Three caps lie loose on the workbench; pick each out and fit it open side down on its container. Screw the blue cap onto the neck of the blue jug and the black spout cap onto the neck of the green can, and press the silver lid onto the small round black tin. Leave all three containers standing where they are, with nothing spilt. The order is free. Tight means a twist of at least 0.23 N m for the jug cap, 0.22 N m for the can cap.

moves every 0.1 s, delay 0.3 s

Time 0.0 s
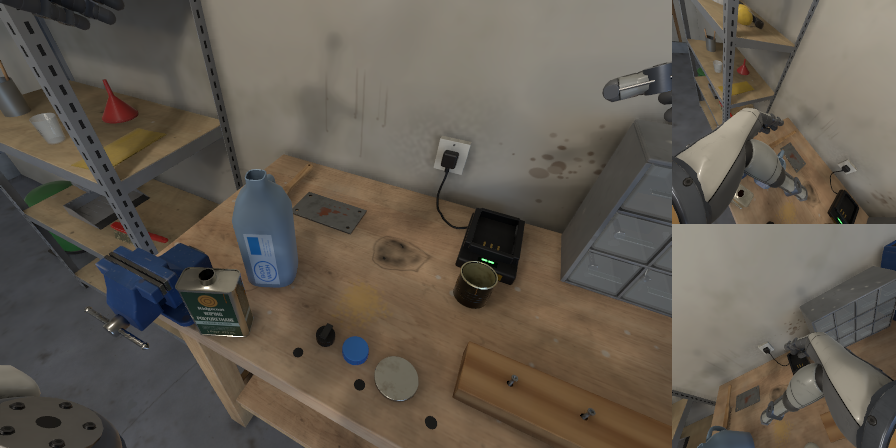C542 R564523315448551569584514553096t515488623i521606624m504606625r487607622l472604602e607539235 L453508338570554547562487423096t515512623i521394624m504394625r487393622l472396602e403537282

hold
R500498500 L500498500
R500494500e500494500 L500494500e500494500
R500489500e500489500 L500489500e500490501
R500484500e500484500 L500484500e500485501
R500480500e500480500 L500480500e500479499
R500475500e499477501 L500475500e499474497
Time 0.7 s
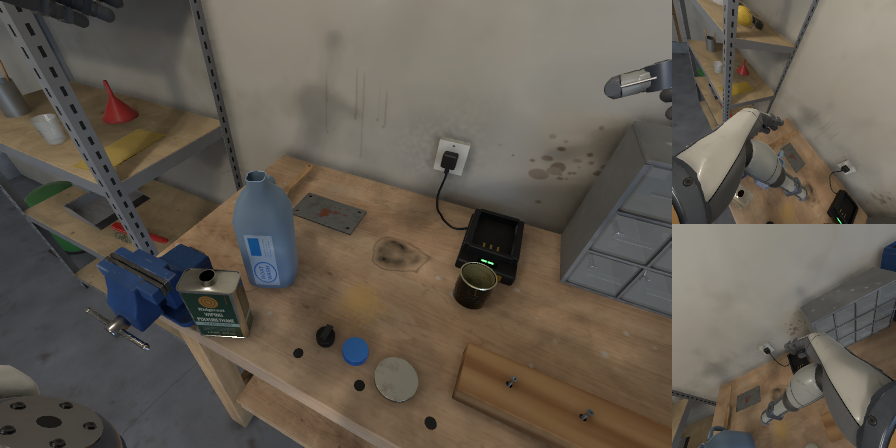C542 R564522315448551569584514553096t515488623i521606624m504606625r487607622l472604602e607539235 L453508338570554547562487423096t515512623i521394624m504394625r487393622l472396602e403537282

R500474500e499476501 L500474500e500473497
R500479500e500479500 L500479500e500479499
R500482500e500481500 L500482500e500482500
R500482500e500482500 L500482500e500482501
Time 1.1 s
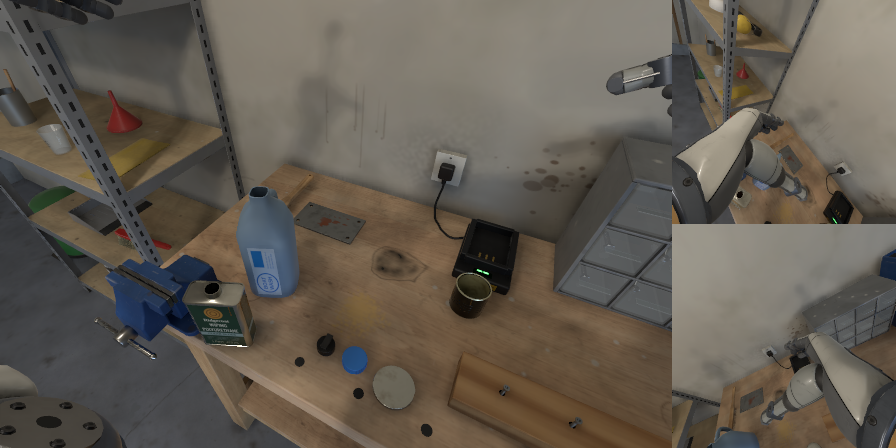C542 R564521315448551569584514553096t515488623i521606624m504606625r487607622l472604602e607538236 L453506338570554547562487423096t515512623i521394624m504394625r487393622l472396602e402535281

R500480500e500480500 L500481500e500481501
R500480500e500479500 L500480500e500480500
R500479500e500479500 L500479500e500479500
R500479500e500479500 L500478500e500479500
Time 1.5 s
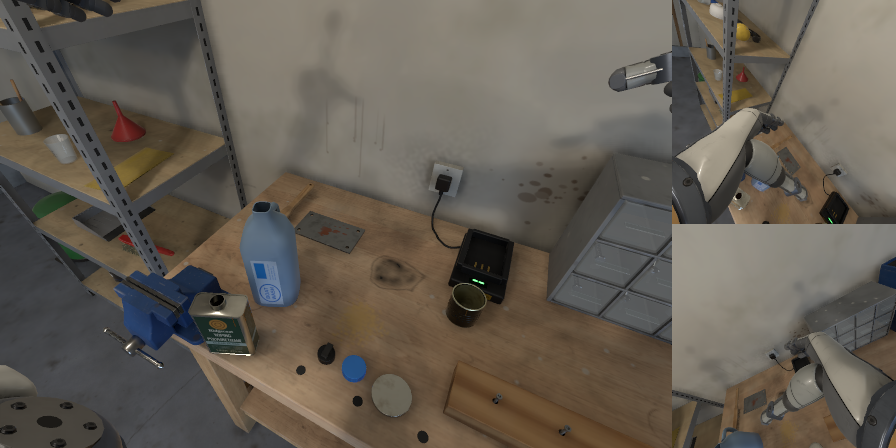C542 R564521315448551569584514553096t515488623i521606624m504606625r487607622l472604602e607538236 L453507338570554547562487423096t515512623i521394624m504394625r487393622l472396602e402536281

R500479500e500479500 L500478500e500478500
R500480500e500479500 L500480500e500480500
R500479500e500479500 L500480500e500480500
R500480500e500480500 L500480500e500481501
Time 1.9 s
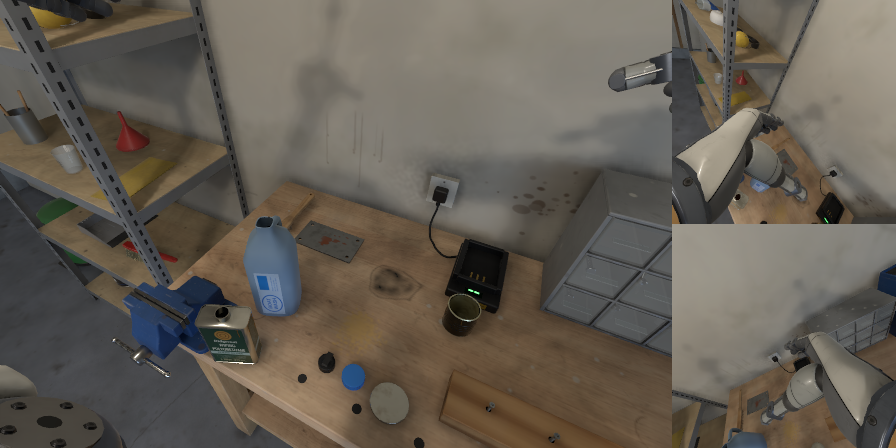C542 R564521315448551569584514553096t515488623i521606624m504606625r487607622l472604602e607540236 L453507339570554547562487423096t515512623i521394624m504394625r487393622l472396602e402537281

R500480500e500480500 L500480500e500480501
R500479500e500479500 L500479500e500478500
R500478500e500478500 L500478500e500478500
R500480500e500479499 L500479500e500480501
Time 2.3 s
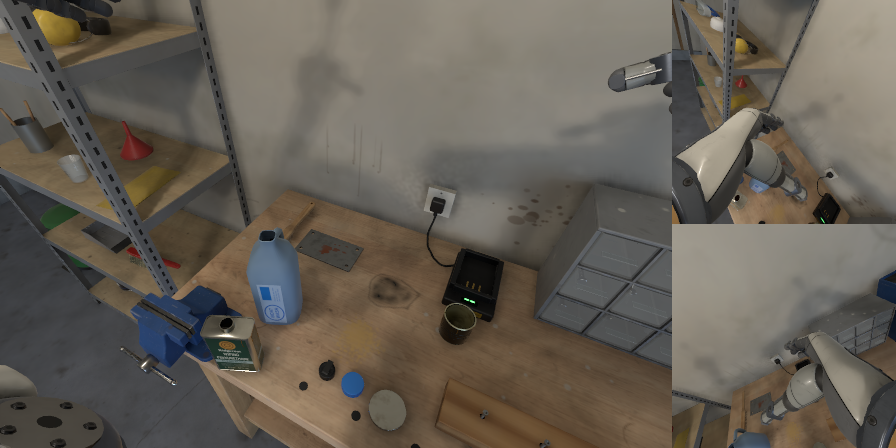C542 R564521315448551569584514553096t515488623i521606624m504606625r487607622l472604602e607540236 L453507339570554547562487423096t515512623i521394624m504394625r487393622l472396602e402537281

R500484500e501482499 L500484500e500485503
R500488500e501486498 L500489500e500490504
R500494500 L500494500e500495502
Le500498500
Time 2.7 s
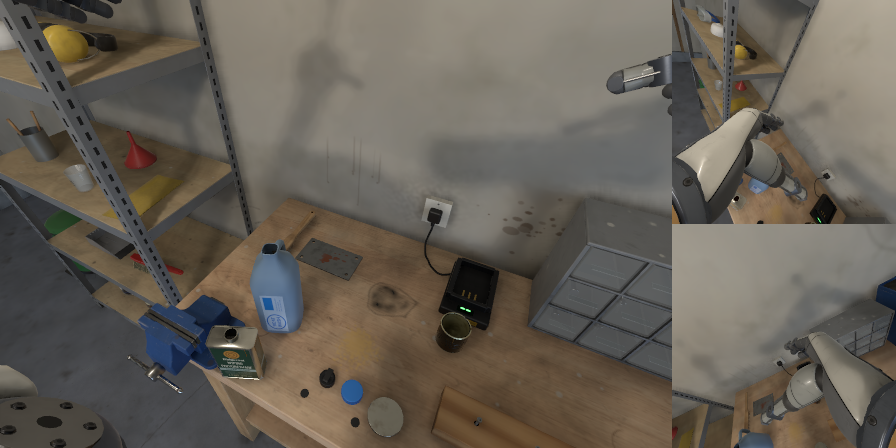C542 R564522315448551569584514553096t515488623i521606624m504606625r487607622l472604602e607540236 L453508338570554547562487423096t515512623i521394624m504394625r487393622l472396602e402538282

hold
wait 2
Lr500503501
Li501500500m501500500r500525500l501510505
Li502500500m502500500r501555484l504540505
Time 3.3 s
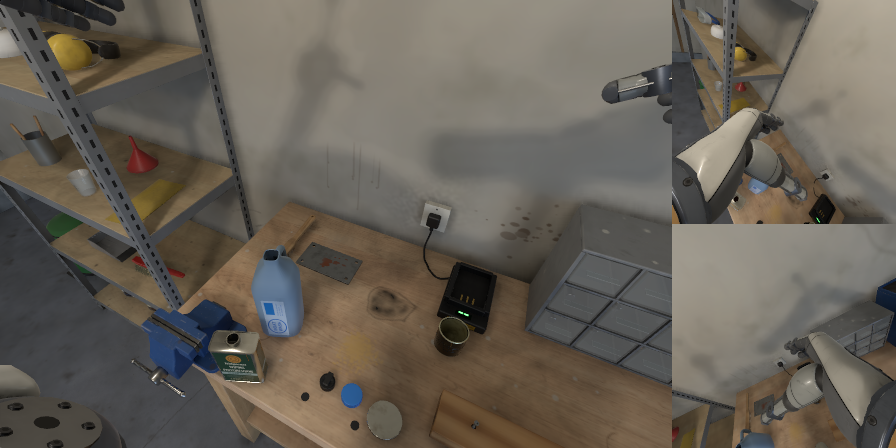C542 R564523315448551569584514553096t515488623i521606624m504606625r487607622l472604602e607540235 L453508338570554547562487423096t515512623i521394624m504394625r487393622l472396602e402538282

Li502500500r502559458l507562483
Lr502538446l506552456
Lr501512462l503524456
Ll500502474
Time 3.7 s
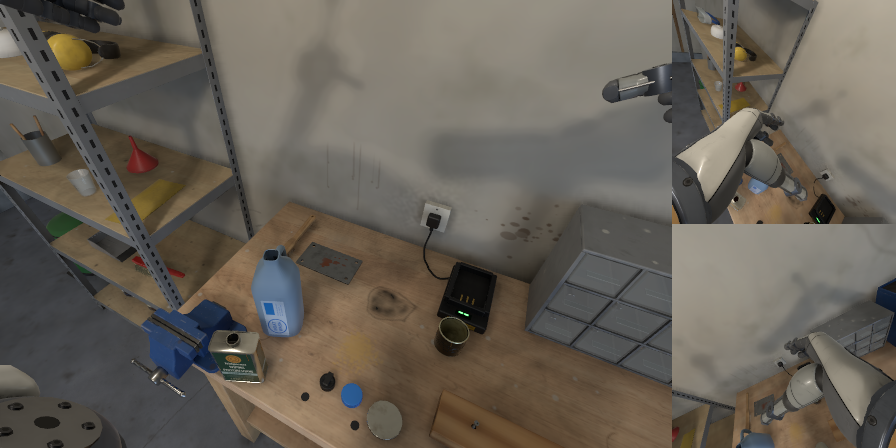C542 R564523315448551569584514553096t515488623i521606624m504606625r487607622l472604602e607539235 L453508338570554547562487423096t515512623i523395624m506394625r488448605l476438606e402538282

Ll500498493
L501501500t500494501i500509501m500507500r501500499l500499496
L503506501500501501500t500488501i500515501m500512500l501500498
L506513502499502502500t500487501i501514500m500512500
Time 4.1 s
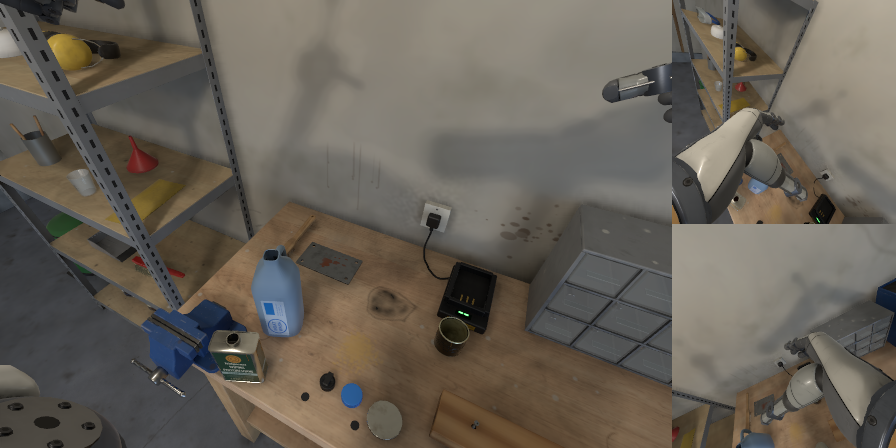C542 R564523315448551569584514553096t515488623i521606624m504606625r487607622l472604602e607539235 L453508338570554547562487423096t515512623i523395624m506394625r489460567l478461562e402538282

L510523504499503504500t500487500i501511500m500512500
L514533505499504506500t500495500i500505500m500510500
L518540507498504508500t500494500i500504500m500505500
L521545507497505508500t500497500i500501500m501500500
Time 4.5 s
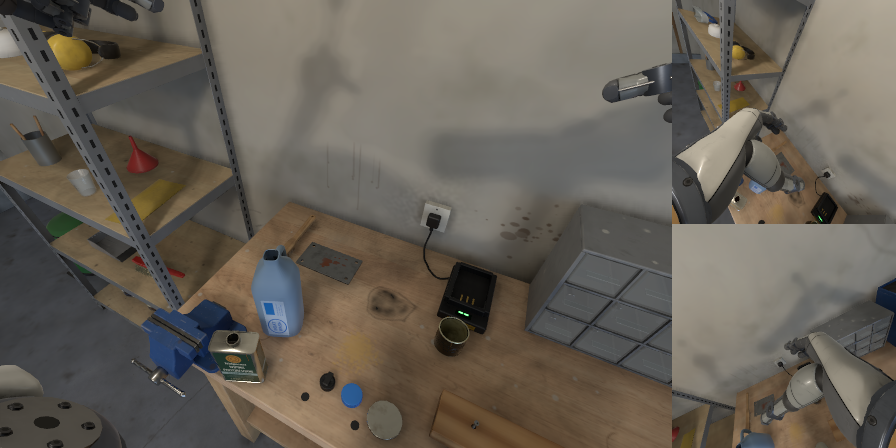C542 R564523315448551569584514553096t515488623i521606624m504606625r487607622l472604602e607539235 L456514339569557545560489421073t515498624i524411625m506408625r490460566l479461560e403542285

L522548507498506508500t500492500i500503500m500501500r500500499l500500499
L522548507498506509500t500499500i500501500m500501500l500500499e509529509
L521548507498506509500t500495500i500503500m500504500e507523503
L521549507498506509500t500501500i500499500m500502500l500500501
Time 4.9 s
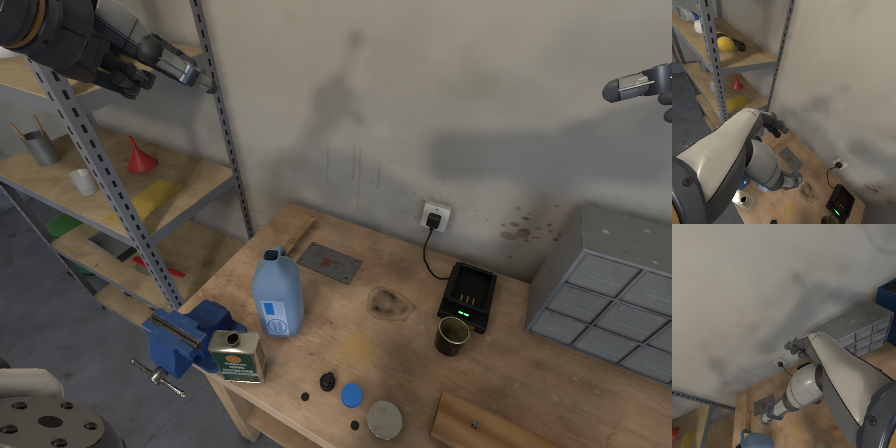C542 R564523315448551569584514553096t515488623i521606624m504606625r487607622l472604602e607539235 L465536343564567537555494416061t515490624i524416625m506413625r490460566l479461559e407555292

L521548507498505508500t500501500m500501500r500500501l500500501
L522548507498505508500
L521548505498506509500
L520549502498506509500
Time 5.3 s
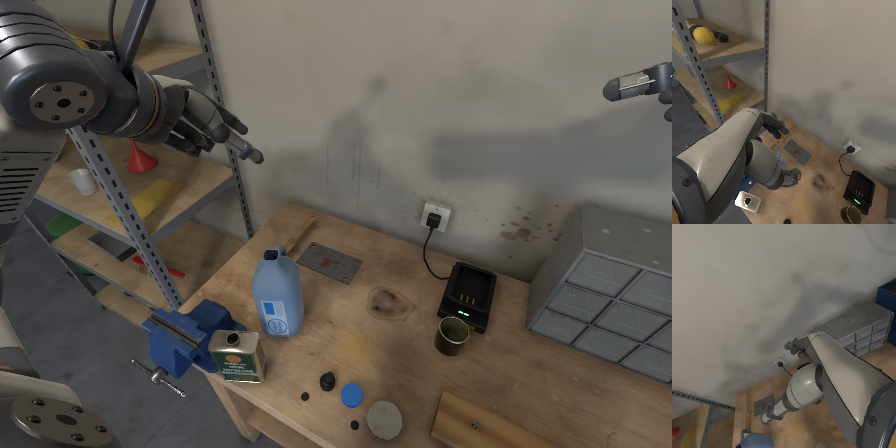C542 R564523315448551569584514553096t515488623i521606624m504606625r487607622l472604602e607539235 L474556345558575530549498413060t515490624i524416625m506415625r491460566l479461560e410565293

L519550500499505508500
L518548497499505508500
L517550494500506508500
L516550491501506508500
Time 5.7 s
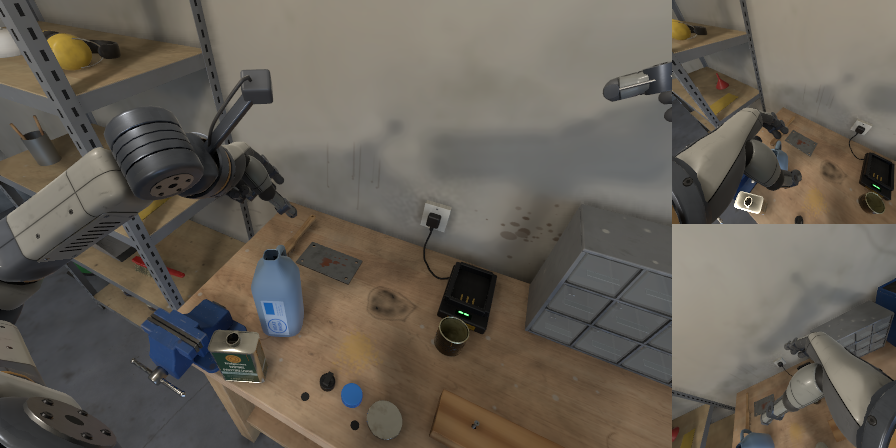C542 R564523315448551569584514553096t515488623i521606624m504606625r487607622l472604602e607539235 L482577347550583524541501409061t515491624i524415625m506415625r491460566l479461560e410569292

L514550487502505508500
L513549485502505507500e507521492
L513550484502505507500e507522491
L512550485502505507500
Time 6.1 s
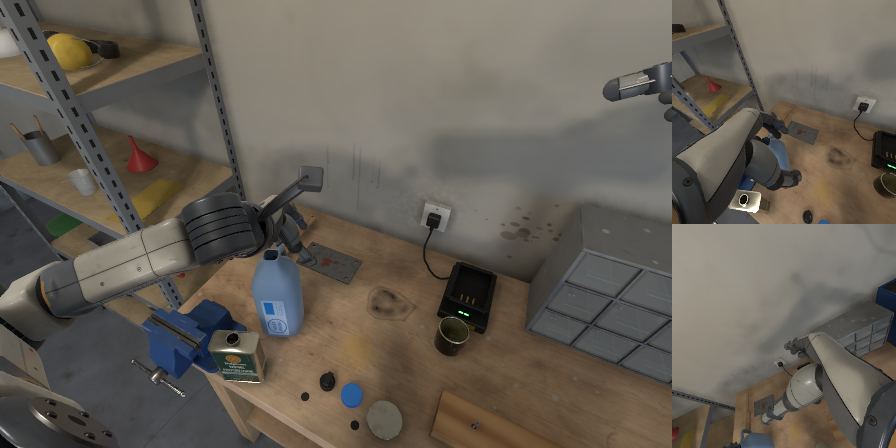C542 R564523315448551569584514553096t515488623i521606624m504606625r487607622l472604602e607539235 L489599343541589521533507406061t515491624i524415625m506415625r491460566l479461560e414578291

L512550484501505508500
L512548485500505508500
L513550485498505508500
L513549485497505509500
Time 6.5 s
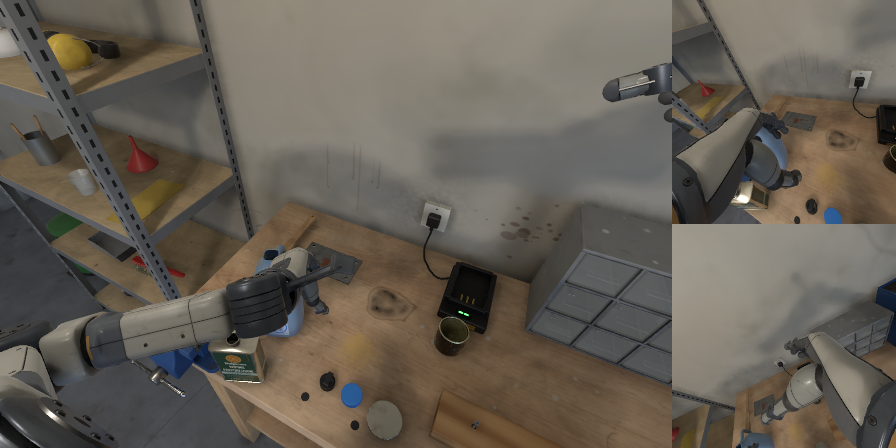C542 R564523315448551569584514553096t515488623i521606624m504606625r487607622l472604602e607539235 L495625335531593520523513404061t515491624i524415625m506415625r491460566l479461560e418588286

L513548485496505510500e521520495
L513549485494505511500e523518497
L513549486494505511500e525518497
L513548485494505510500e526517496
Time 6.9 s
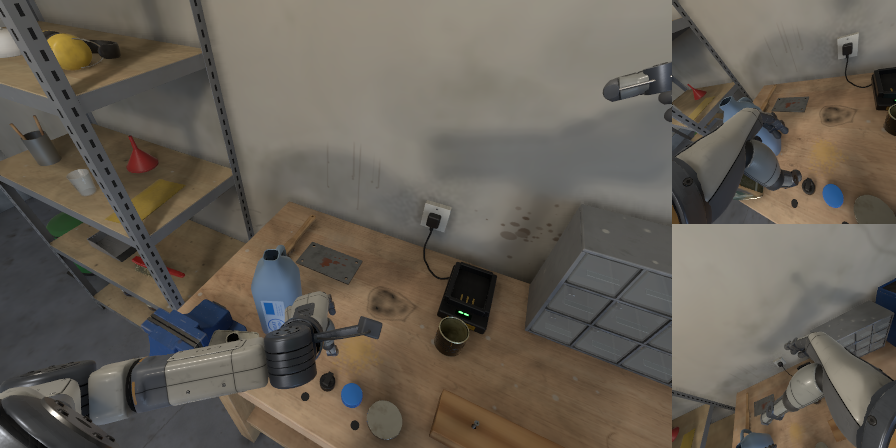C542 R564523315448551569584514553096t515488623i521606624m504606625r487607622l472604602e607539235 L500644329521597514515511402061t515491624i524415625m506415625r491460566l479461560e426599282

L511541488494504509500e524514497
L509535489495503508500e522511497
L507525492497503506500
L504516495498502503500
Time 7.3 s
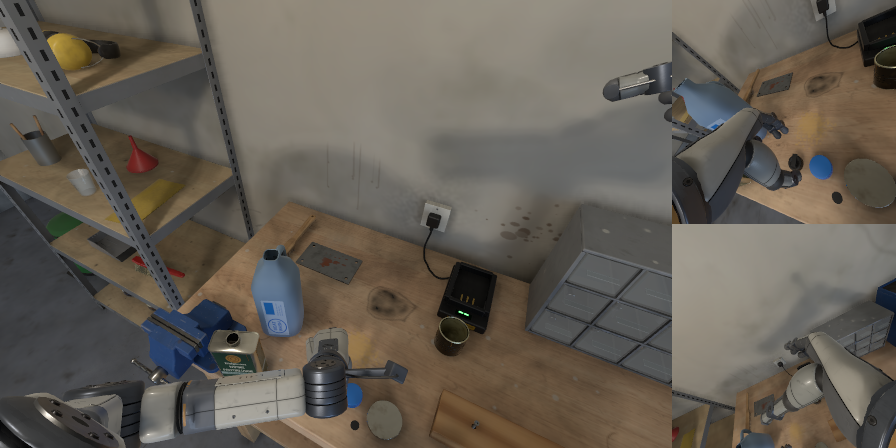C542 R564523315448551569584514553096t515488623i521606624m504606625r487607622l472604602e607539235 L505665323506600504507503400061t515491624i524415625m506415625r491460566l479461560e437606281

L502507499
hold
L500499500500500500500
L499499500
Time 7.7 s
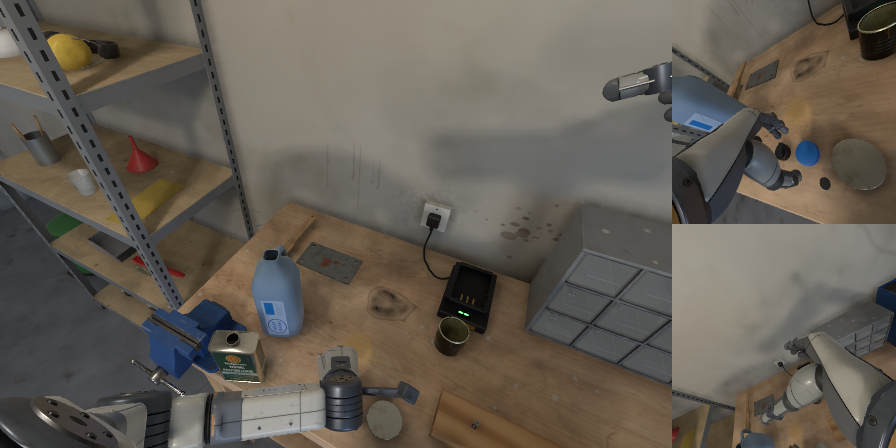C542 R564523315448551569584514553096t515488623i521606624m504606625r487607622l472604602e607539235 L507673320500600500504500400061t515491624i524415625m506415625r491460566l479461560e442608280

L499500500
hold
hold
L503505500
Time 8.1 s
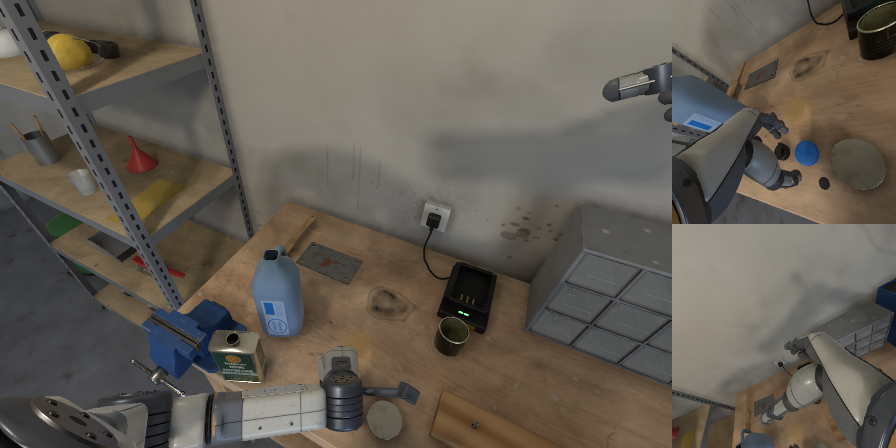C542 R564523315448551569584514553096t515488623i521606624m504606625r487607622l472604602e607539235 L507672320500600500504500400061t515491624i524415625m506415625r491460566l479461560e442608280

L505511500
L507518500
L508523500
L506522500
L503519500
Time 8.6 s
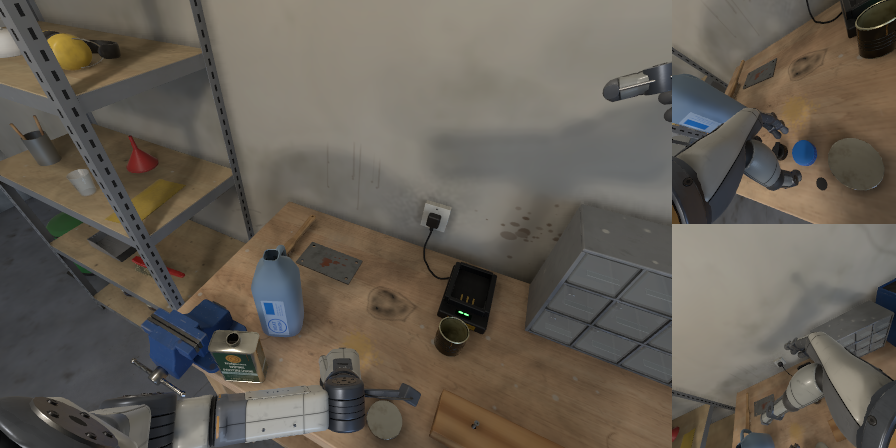C542 R564523315448551569584514553096t515488623i521606624m504606625r487607622l472604602e607539235 L508676320500600500504500400061t515491624i524415625m506415625r491460566l479461560e445610279

L500512500
L500506500
L500503499
hold
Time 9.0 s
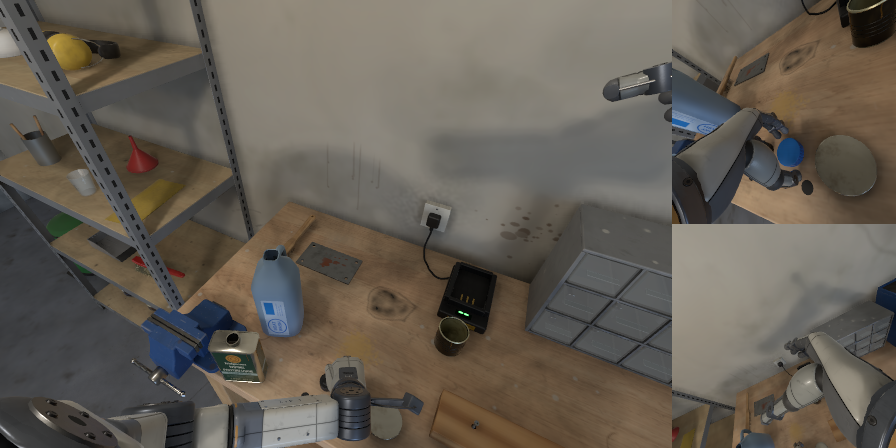C542 R564523315448551569584514553096t515488623i521606624m504606625r487607622l472604602e607539235 L510685320500600500504500400061t515491624i524415625m506415625r491460566l479461560e449611278

hold
L500499499t500495500i500505500m500505500
L501498499
Lt500495500i500505500m500505500
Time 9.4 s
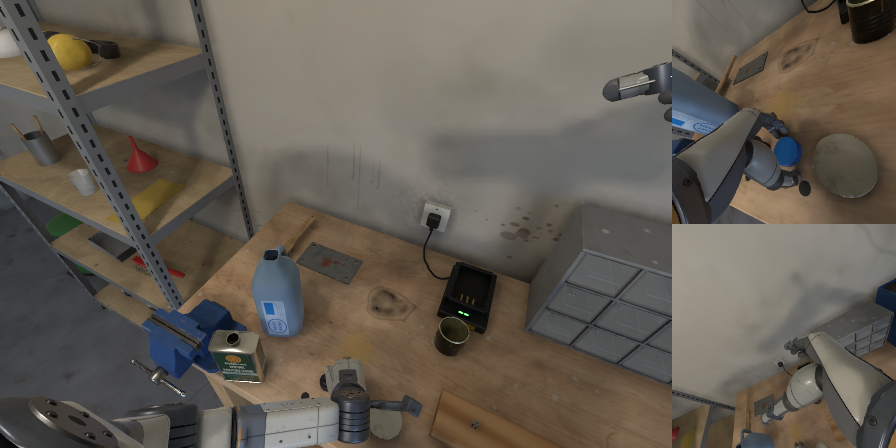C542 R564523315448551569584514553096t515488623i521606624m504606625r487607622l472604602e607539235 L510686321500600500504500400061t515491624i524415625m506415625r491460566l479461560e450611277

Lt500496500i500505500m500505500
Lt500496500i500505500m500505500
Lt500496500i500505500m500505500
Lt500496500i500505500m500505500
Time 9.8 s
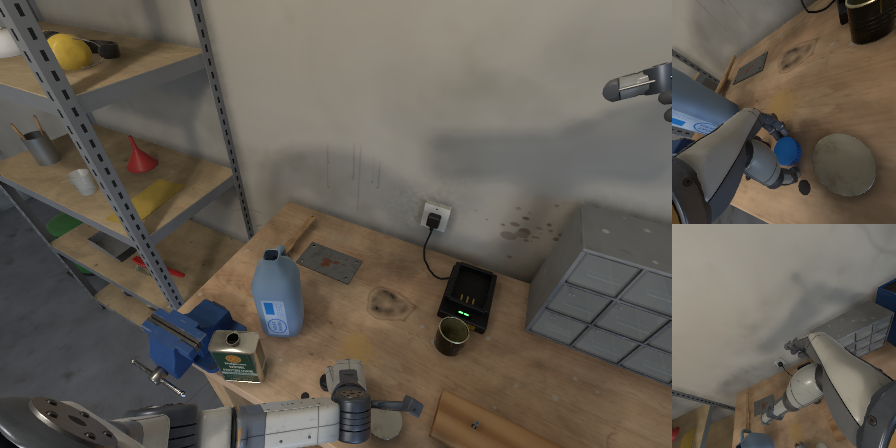C542 R564523315448551569584514553096t515488623i521606624m504606625r487607622l472604602e607539235 L511685320500600500504500400049t515486624i524421625m506421625r491460566l479461560e450611277

Lt500496500i500505500m500505500
Lt500501500i500505500m500499500
L500499500t500497500i500501500m500501500
L500496500t500491499i499502500m500504499r500500498l500500498
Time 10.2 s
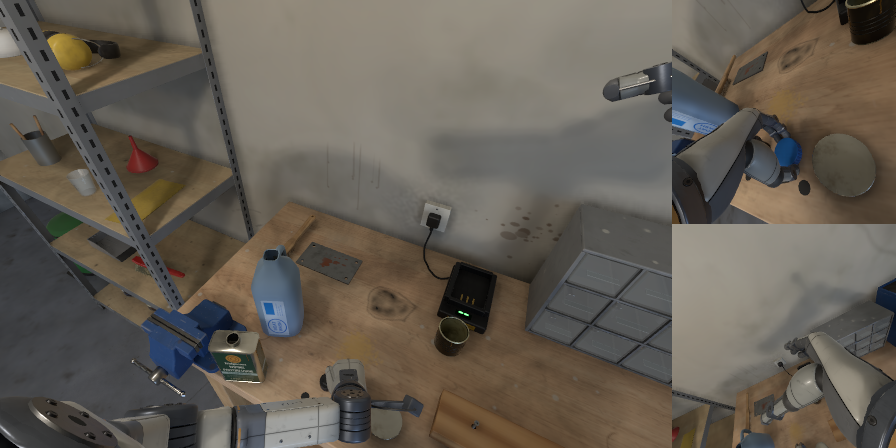C542 R564523315448551569584514553096t515488623i521606624m504606625r487607622l472604602e607539235 L511685320500600500504500400041t515483625i524427625m506426625r491460566l479461560e450611277

L500491500t501485498i499504499m500507499r500500497l501500497
L499483503t501489498m500505499e493496507
L497475508501500501500t500489498i500507498m500507498r500500497l501499497
L494468516503501501500r500500497
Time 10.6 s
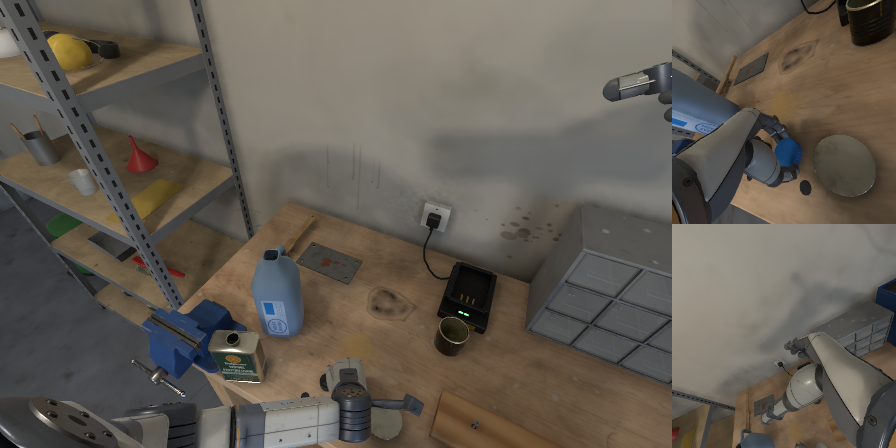C542 R564523315448551569584514553096t515488623i521606624m504606625r487607622l472604602e607539235 L511682320500600500504500400039t515481625i524427626m506426626r491460564l479461558e449611278

L492463522504501501500i499506499l500500498
L490461527504501502500t501488498r499500497l500500498
L489460531505502502500
L488460533505502502500r500500497l500499498e488483520
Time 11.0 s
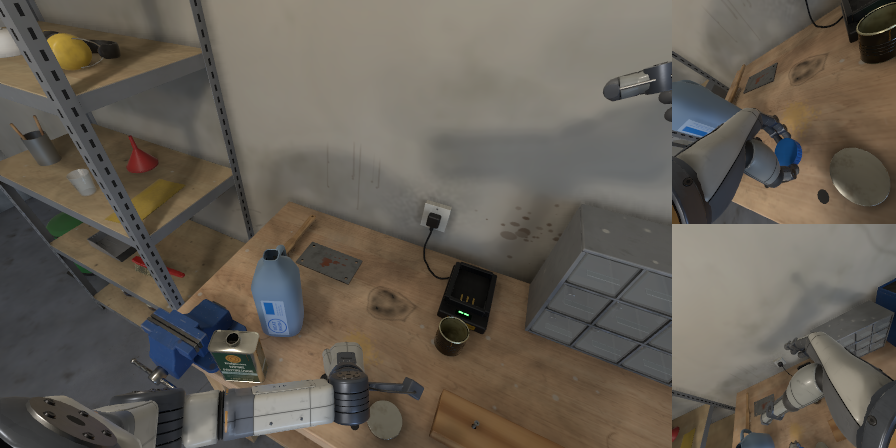C542 R564523315448551569584514553096t515488623i521606624m504606625r487607622l472604602e607539235 L508670326499600504503504400039t515482624i524428625m506427625r491460561l479460555e444608282

L488460533505502502500
L488460532504503503500
L487459531503504503500t500487498r500499499l500499498
L486459531502504503500
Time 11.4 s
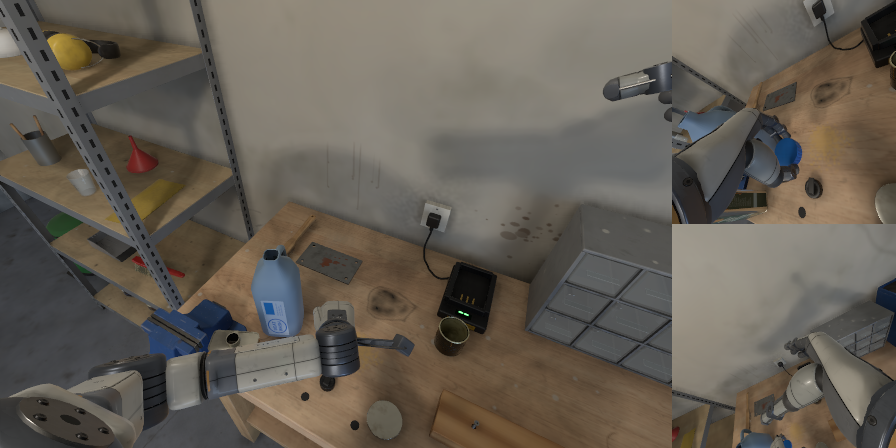C542 R564523315448551569584514553096t515488623i521606624m504606625r487607622l472604602e607539235 L502650342496599512499512401039t515482624i524428625m506427625r490460558l479459553e439601290

L485459532500505504500
L485459532499507504500i500507499r499499499
L483461531498508504500t501486498m500507498
L480462530497511503500r499499499
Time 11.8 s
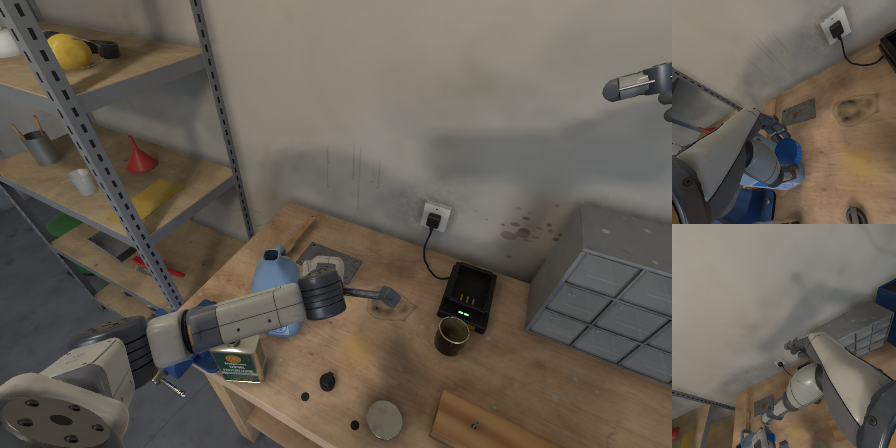C542 R564523315448551569584514553096t515488623i521606624m504606625r487607622l472604602e607539235 L496634354492599514493513401039t515482624i524428625m506427625r491459557l478459551e434592297

L477468527496515502500r500498499e482470509
L473476524496519501500t501485497e477470503
L471484520495521500500t501484497m500508498
L470494513494522498500i498507498
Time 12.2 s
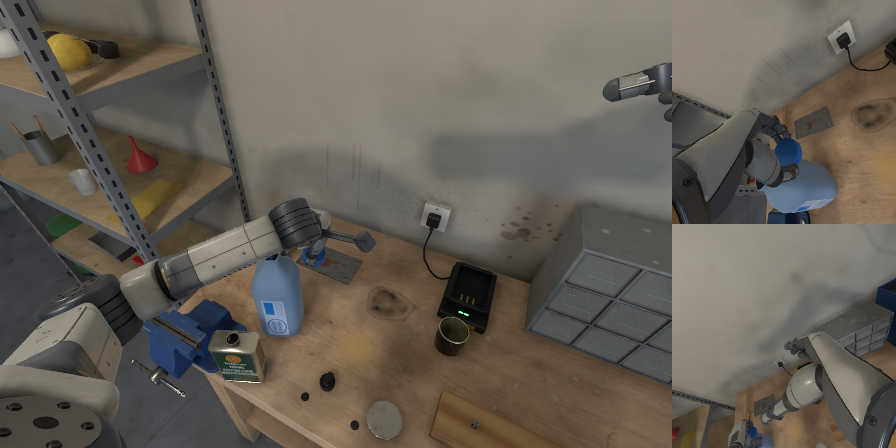C542 R564523315448551569584514553096t515488623i521606624m504606625r487607622l472604602e607539235 L486616368489599511472507404039t515481624i524428625m506427625r490458556l478458551e428581303

L471503508494522497500
L473508504495521496500
L479509501495517496500
L485508499496512497500
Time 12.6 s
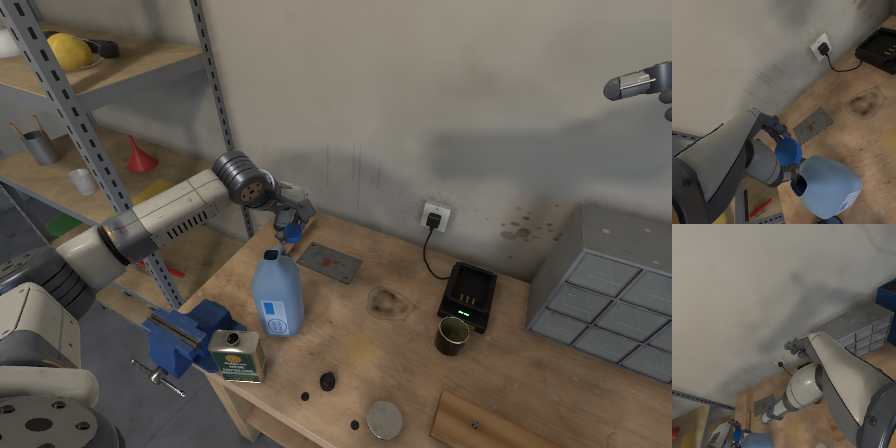C542 R564523315448551569584514553096t515488623i521606624m504606625r487607622l472604602e607539235 L474615373495600505442501418039t515481624i524428625m506427625r490457556l478459551e419571301

L490506499497508497500
L495503499
hold
hold
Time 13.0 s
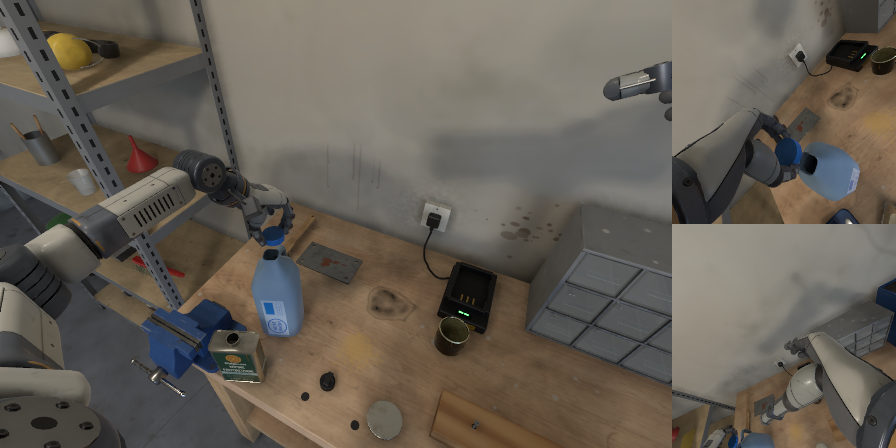C542 R564523315448551569584514553096t515488623i521606624m504606625r487607622l472604602e607539235 L468618373500600500430500429039t515481624i523428625m506427625r490457556l478459551e417570299

hold
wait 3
L499503495498501498500
L498507490495500495500
L496509489495500495500
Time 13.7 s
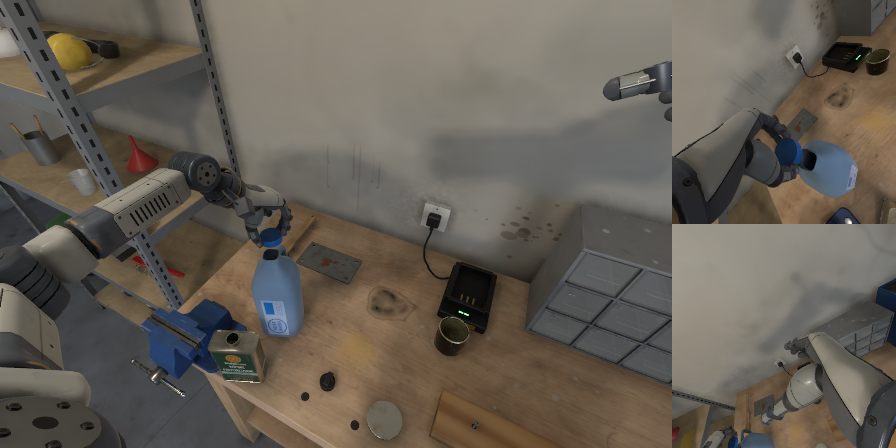C542 R564523315448551569584514553096t515488623i521606624m504606625r487607622l472604602e607539235 L468618373500600500430500429039t515481624i523428625m506427625r490457556l478459551e417570299

L497508491495500495500
L498507494
L500507497
L501505499
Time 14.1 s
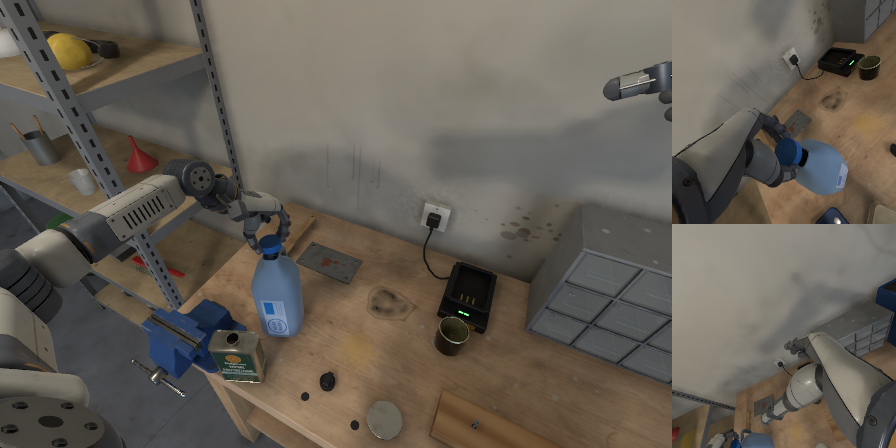C542 R564523315448551569584514553096t515488623i521606624m504606625r487607622l472604602e607539235 L467621368507599493429500429039t515481624i523428625m506427625r490457556l478459551e415570297

L502503498
L503502497501500501500
L503501497503500503500
L502502498505500505500
